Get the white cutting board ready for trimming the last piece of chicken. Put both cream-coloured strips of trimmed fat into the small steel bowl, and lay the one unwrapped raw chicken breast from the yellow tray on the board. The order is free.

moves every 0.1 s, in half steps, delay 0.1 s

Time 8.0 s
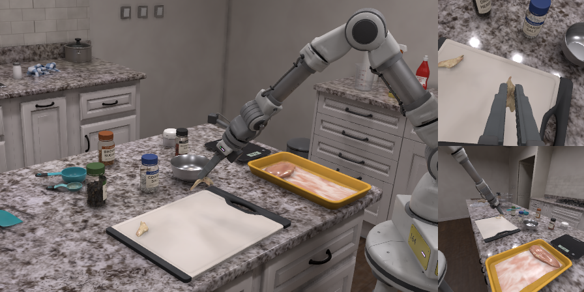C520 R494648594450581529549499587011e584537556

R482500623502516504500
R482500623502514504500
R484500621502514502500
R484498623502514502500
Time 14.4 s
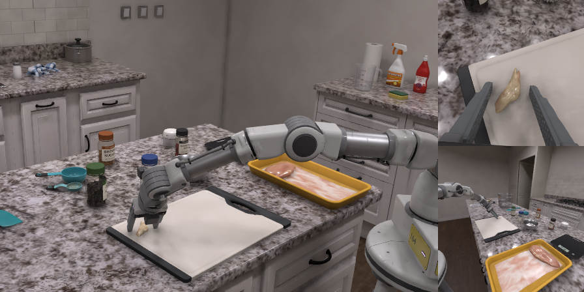C520 R457676561479580557593500535058e551595529

R500500500500500500460
hold
hold
R500502500500500500497
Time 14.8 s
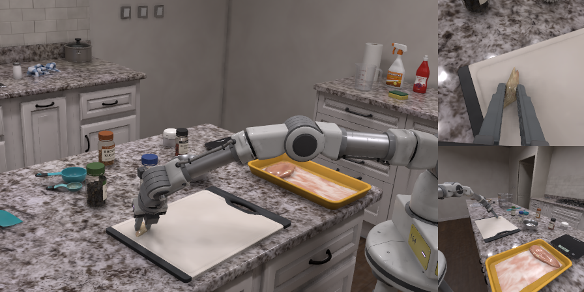C520 R457676561478580557593500536014e551595529

hold
hold
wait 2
R500484500
R500466502
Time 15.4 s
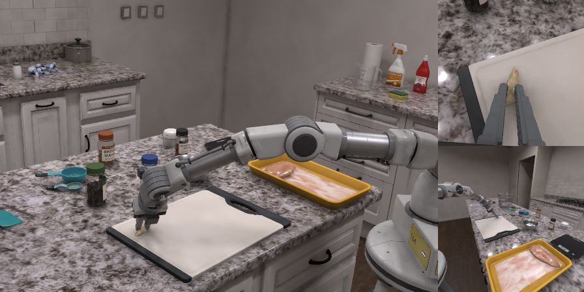C520 R457676561478579557593500536013e551595529

R502442514
R507436525
R508440531
R509458527e509458507
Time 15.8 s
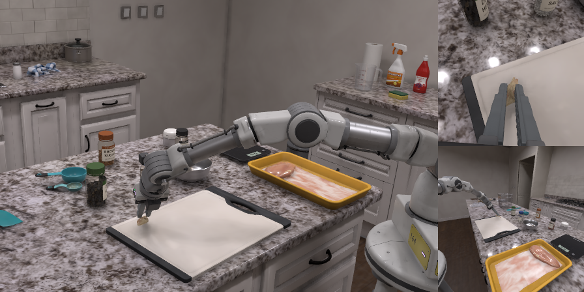C520 R458666564478580557593500536012e552588531

R504478517
R501490508
R500498500
hold
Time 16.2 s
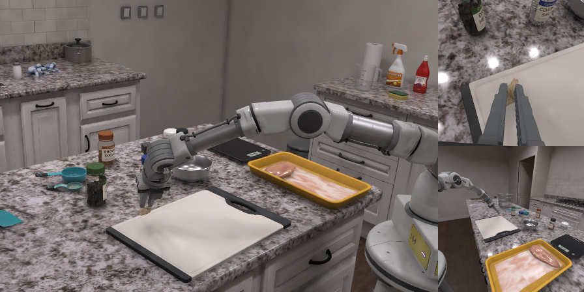C520 R459662567478580557593500536012e553582532

hold
hold
R504490517
R510478535
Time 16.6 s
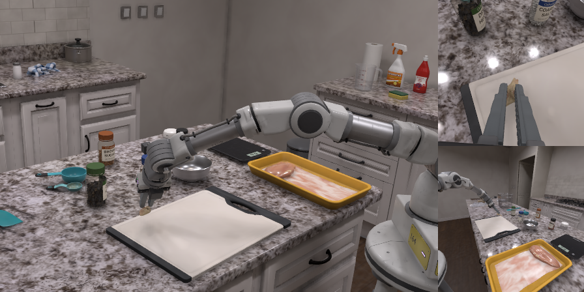C520 R459662567478580557593500536012e553582532

R521462565500502500500
R528454586
R530450602500502500500
R533456611500502500500
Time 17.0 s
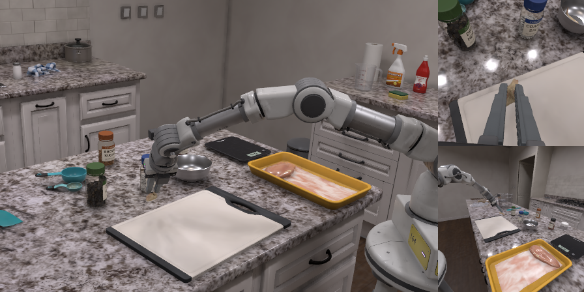C520 R463655579479580557594500535012e555575537

R535466615
R537476615500502500500
R537486617
R537494615502504500500e514490550
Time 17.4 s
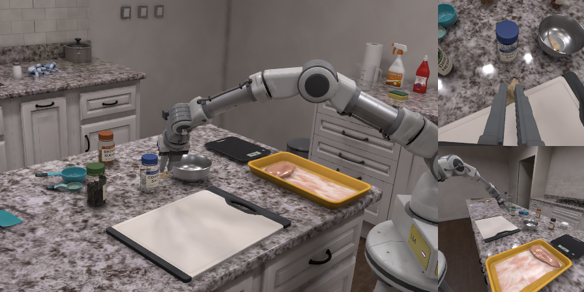C520 R470648604480580557594500534012e560565551

R536498619e514496550
R537500617
R536500619500502500500
R535502619
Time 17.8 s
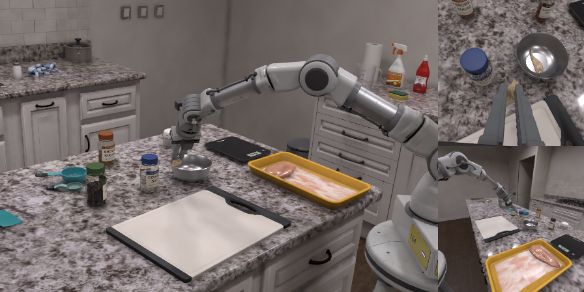C520 R477648626480579558595500532012e563565562

R535506615500502500500
R533510613
R527532596502502500500
R519556575
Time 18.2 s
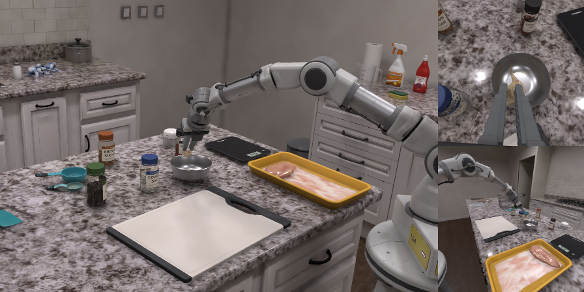C520 R483650648481579558595500531012e566570574

R509578547
R501580528
R498576514
R497564506
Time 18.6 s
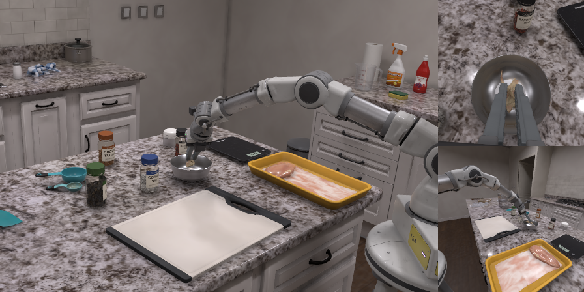C520 R484663654482579559595500530012e565578578

R500548502
R500536500500500502524
R498520500
hold
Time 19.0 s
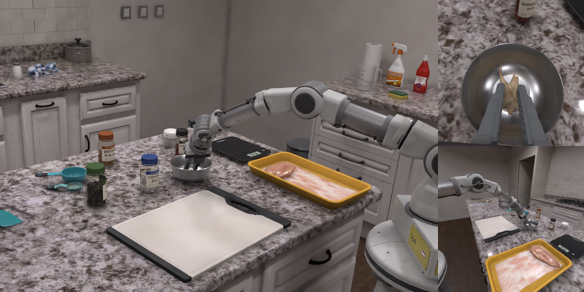C520 R484673655481579559595500530034e563586579

hold
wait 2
R502482498
R503460494e503466488
R509428491
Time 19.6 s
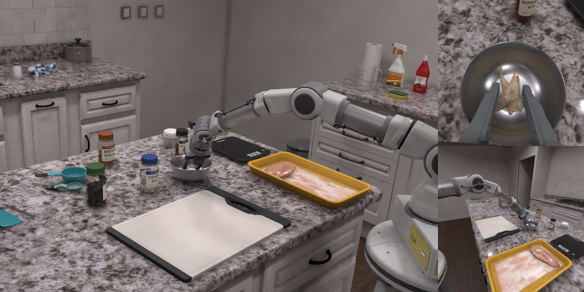C520 R484671655481579559595500530036e564583578

R519410488498502500500
R550414502496512500500
R579434513492522499511
R601468528490530501500
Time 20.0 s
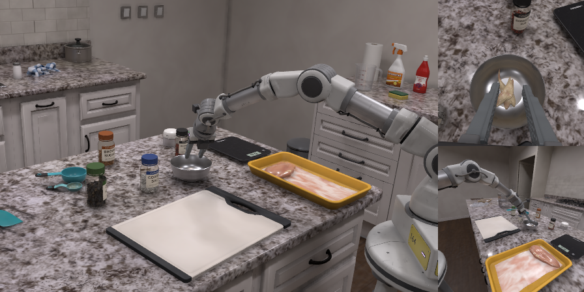C520 R490656654483579558596501526037e569568577

R611486533488536501509e545450527
R618500538486538500500e544462533
R616502538486540500506e542470533
R616504538486540502500e546476538
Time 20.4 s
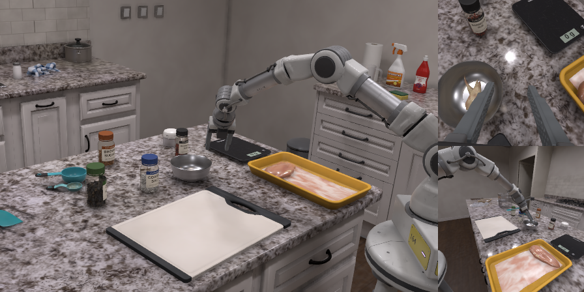C520 R508653659494583555600503507053e575561580

R614502537488538503507e550478540
R616504538486538500500e552480538
R617502536486538500506e553486544
R615504535486538500500e555490545
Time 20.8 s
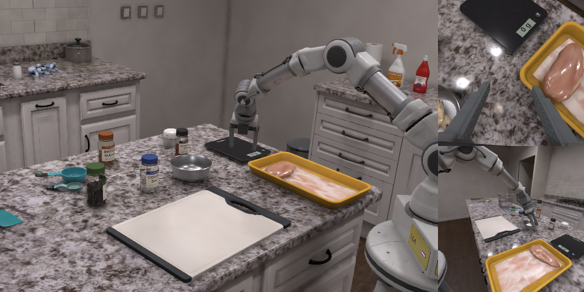C520 R531653666506588548598504481066e584556587

R616502538488538501508e557492545
R613502535488538501500e556496541
R605502532488536503500e559500543
R586504526490528501500e550504536
